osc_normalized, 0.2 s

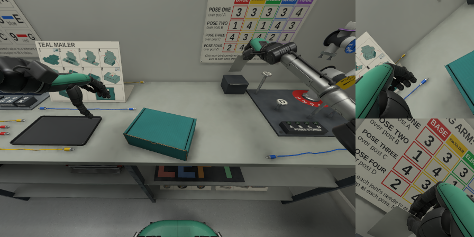R 825 -351 203, 67 -1 -75, 75 0 67, 0, tips 16 41 122, 21 54 124, 4 55 124, -12 52 122, -27 53 110. L 469 263 170, 12 -11 -99, -97 21 -14, 76, tips 15 -1 125, 21 -93 126, 4 -92 125, -12 -93 121, -28 -94 107. Base. Head 0 36. Camera 162 0 416, 70 0 -71, 0 -100 0

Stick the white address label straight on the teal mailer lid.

[0.000, 0.000, 0.000, 0.000, 0.000, 0.000, 1.00, 0.000, 0.018, 0.000, 0.000, -0.006, -0.001, 0.000, 0.000, 0.000, 0.000, 0.000, 0.000, 0.000, 0.000, 0.000, 0.000, 0.000, 0.000, 0.000, 0.000, 0.000, -0.59, 0.000, 0.000, 0.000, 0.000, 0.000, 0.000, 0.000, 0.000, 0.000, 0.000, 0.000, 0.000, 0.000, 0.000, 0.000, -0.022, 0.022, -0.007, 0.000, 0.000]
